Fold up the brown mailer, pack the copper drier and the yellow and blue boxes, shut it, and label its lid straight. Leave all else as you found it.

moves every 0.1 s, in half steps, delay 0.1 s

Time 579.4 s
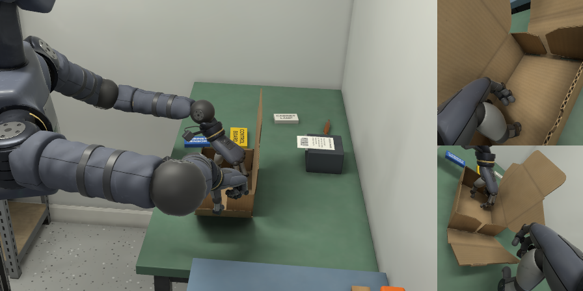C530 R512708546518598509554482582029t516517609i516579612m506544578r490540566l479539559e489630449 L513736611500600501416499554039t514480624i523428625m506426625r490459565l479461559e419683649

Rt499477507i506518505m501558535
Rt500486502i506508501m502543515
Rt499495500i504502500m501523501
Rt499498500m500509500
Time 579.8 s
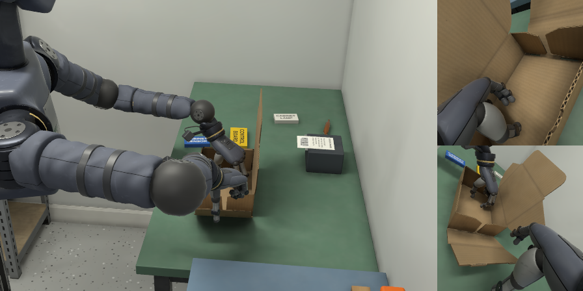C530 R512708546518598509554482582096t516490624i522605624m506597626r490540566l479539559e489630449 L513736611500600501416499554039t514480624i523428625m506426625r490459565l479461559e419683649

Rm500505500
Rt499501501i500498501m500498500
R503506498502510499500t499509501i500490501m500488500
R502512492506524494500t500515501i500489501
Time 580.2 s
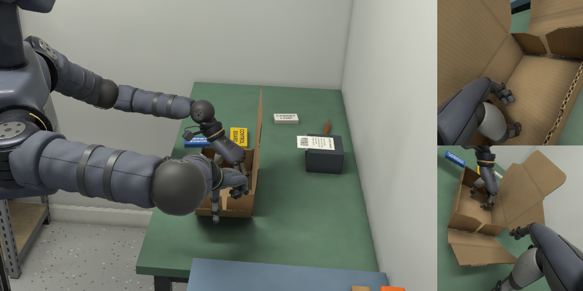C530 R512708546518598509554482582096t515489623i524605625m506605626r490540566l479539559e489630449 L513736611500600501416499554039t514480624i523428625m506426625r490459565l479461559e419683649

R499514488509532492500i500488500m500489500
R499514488511534491500i500490499m500489499
R499514488509534489500i500496500m500496500
R499516488508532490500t499501498i500495500m500495500e497544507
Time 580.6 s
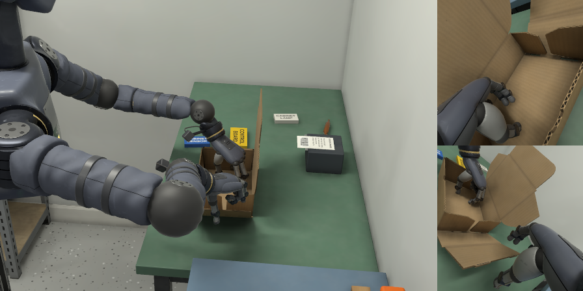C530 R512710543526596510569474568071t516505626i524590625m506591625r490540566l479539559e487641446 L513736611500600501416499554039t514480624i523428625m506426625r490459565l479461559e419683649

R499516488509532492500i500495500m500496500e498540516
R499514491511534491500t500499500i500499500m500499500e498544516
R498514489511534491500t500505500i500498500m500498500e498544518
R499516488508532490500t501518499i499493500m500492499r500501498l500500498
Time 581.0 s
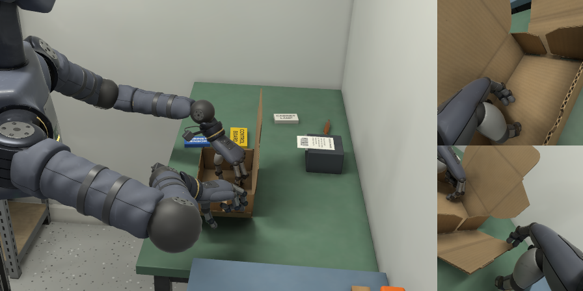C530 R511713540535593510581464547065t515505624i524584625m506585625r490540566l479539559e487650448 L513736611500600501416499554039t514480624i523428625m506426625r490459565l479461559e419683649

R499516488508532490500t500503500i500499500m500499500r500501500l501500500
R499514488509534492500i500502500
R499514491509534492500r500500501l500500501
R499516491508534490500e498538533
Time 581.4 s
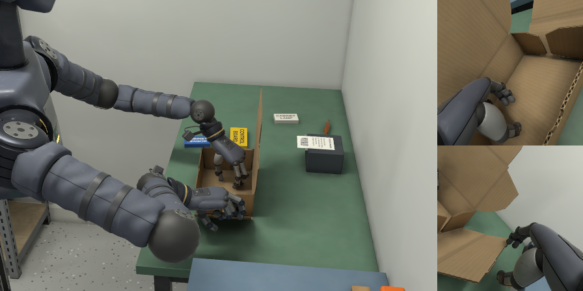C530 R510715537544590507587456523057t515512625i524583626m506583625r490541566l479539559e486660453 L513736611500600501416499554039t514480624i523428625m506426625r490459565l479461559e419683649

R501536497506532491500e496544544
R504560507504532495500e489556553
R506552530502522499500e489550560
R507520553500510500500e499526563
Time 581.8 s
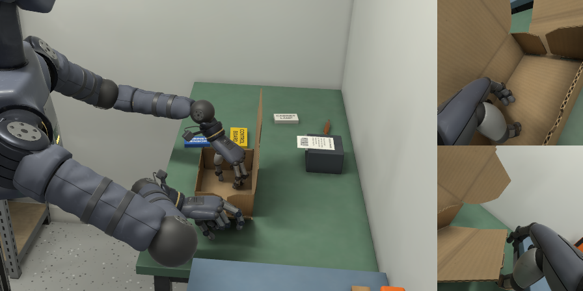C530 R510722535550587499587450499062t515508625i524585625m506585625r490541566l478539559e484670462 L513736611500600501416499553039t514480624i523428625m506426625r490459565l479461559e419683649

R507502568e504510564
R509498571
R509494571
R507496568
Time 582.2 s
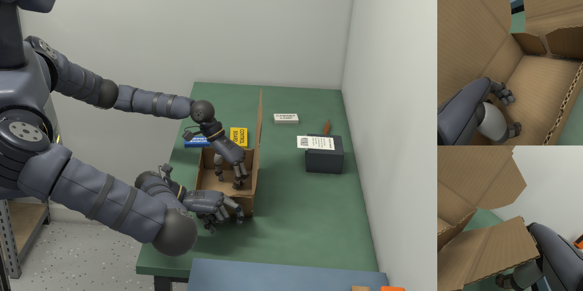C530 R510724548550586498586450495062t515508625i524585625m506585625r490541566l478539559e484674475 L513736612500600501416499554039t514480624i523428625m506426625r490459565l479461559e419683649

R508486562e501496555
R507474553499500498500e503486548
R506468549501498497500
R506472544501496497500
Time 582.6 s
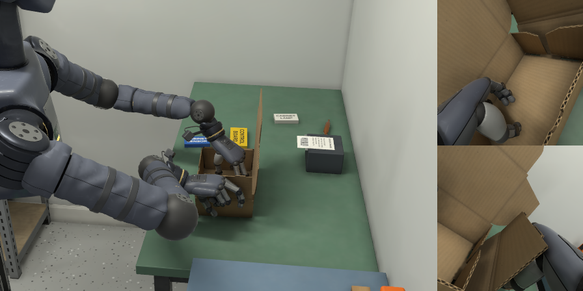C530 R511720561551586497586449495062t515508625i524585625m506585625r490541566l478539559e484674487 L513736611500600501416499554039t514480624i523428625m506426625r490459565l479461559e419683649

R506476542499494498500
R505480540499492498500
R505492533499484498500
R506508520500474500500e512484482
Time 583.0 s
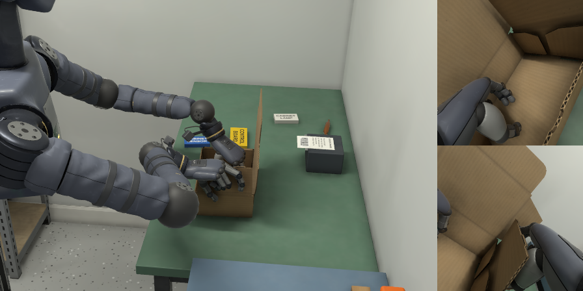C530 R511714570552585499585448498062t515508625i523585625m506585625r490541566l478539559e484671494 L513736611500600501416499554039t514480624i523428625m506426625r490459565l479461559e419683649

R505518511501468504500
R504524509499466506500
R505526511497466507500
R503526512497466509500i502496500
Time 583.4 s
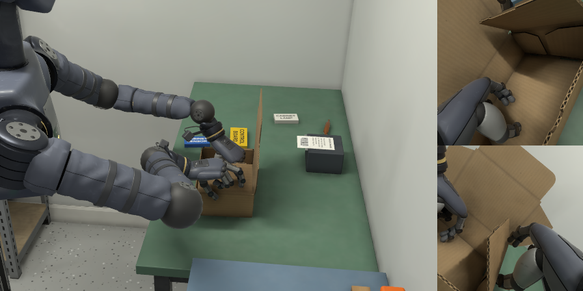C530 R511716573551586510584448516064t515508625i523588625m506585625r490541566l478539559e486669488 L513736611500600502416499554039t513480624i523428625m506426625r490459565l479461559e419683649

R503522512498466511500e511478466
R502520511497466509500i502494500
R504516509495466511500
R505516511495468511500i501495500
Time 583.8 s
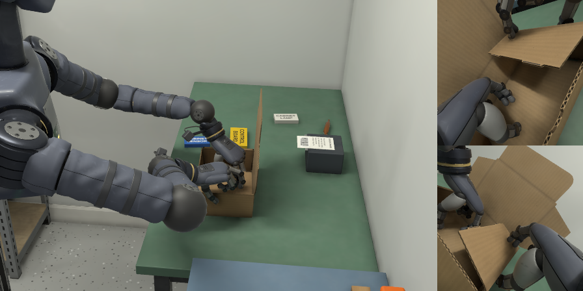C530 R511720575543588520580453538063t514508624i524587625m506585625r490541566l478539559e489664481 L513736611500600501416499554039t514480624i523428625m506426625r490459565l479461559e419683649

R506512508497476507500m501499500
Rt501501500i500499500
Ri499502500
hold
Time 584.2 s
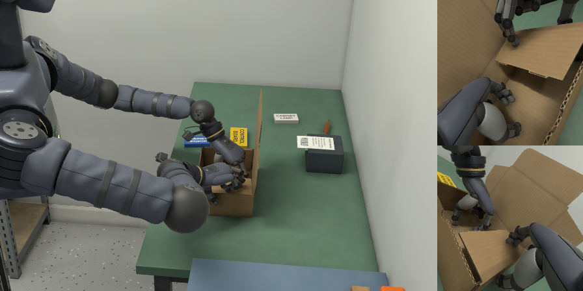C530 R511721576535590525574457551062t514508624i525583625m506587625r490541566l478539559e490661476 L513736611500600501416499553039t513480624i523428625m506426625r490459565l479461559e419683649

Rt501500500i499498500m501498500
R503512505494490502500i500495500m500495500
R500516507488478501500e509474499
R500516507487470502500i500495500
